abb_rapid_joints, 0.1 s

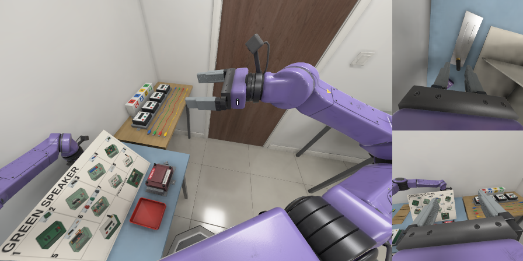R joints 163 86 51 138 106 36 -14, 420 -130 513, 59 78 -21, 81 -57 14, 94. L joints 83 50 81 69 65 89 -35, 590 378 70, 0 0 -100, -46 -89 0, 36. Torso joints 832. Base. Head -19 48. Camera 125 -26 696, 63 -22 -74, -33 -95 0
T_ROB_R: MoveAbsJ [163.2,86.5,51.3,138.2,105.8,36.5,-13.7], vmax, fine, tool0;
T_ROB_R: g_MoveTo 94.0;
T_ROB_L: MoveAbsJ [83.0,50.4,80.5,68.6,65.2,88.9,-35.0], vmax, fine, tool0;
T_ROB_L: g_MoveTo 36.5;
Set_torso [831.9];
Set_base [0.0,0.0,0.0];
Set_head [-19.0,47.9];

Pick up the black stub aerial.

T_ROB_R: MoveAbsJ [163.3,86.3,51.4,138.0,106.1,36.6,-13.7], vmax, fine, tool0;
T_ROB_L: MoveAbsJ [84.1,50.4,79.1,68.7,66.2,88.4,-34.8], vmax, fine, tool0;
Set_torso [830.3];
Set_base [-0.2,0.0,0.0];
